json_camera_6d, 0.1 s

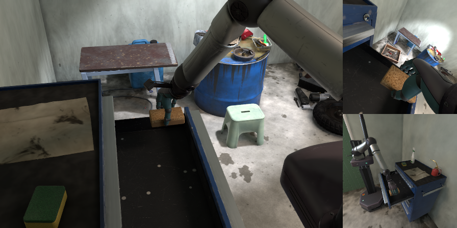R -27 4 1213, -13 83 55, -28 -56 78, 57, tips 14 9 124, 20 81 125, 4 80 125, -13 79 121, -27 83 109. Camera 1593, 0 -81 -59
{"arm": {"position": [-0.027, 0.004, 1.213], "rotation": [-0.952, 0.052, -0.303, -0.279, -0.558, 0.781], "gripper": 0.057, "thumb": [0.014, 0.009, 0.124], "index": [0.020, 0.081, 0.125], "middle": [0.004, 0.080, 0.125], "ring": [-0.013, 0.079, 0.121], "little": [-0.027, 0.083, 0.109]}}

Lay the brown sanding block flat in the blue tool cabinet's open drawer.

{"arm": {"position": [-0.022, 0.013, 1.225], "rotation": [-0.952, 0.051, -0.302, -0.277, -0.562, 0.780], "gripper": 0.042, "thumb": [0.014, 0.032, 0.121], "index": [0.021, 0.068, 0.123], "middle": [0.004, 0.073, 0.123], "ring": [-0.012, 0.076, 0.121], "little": [-0.027, 0.083, 0.109]}}
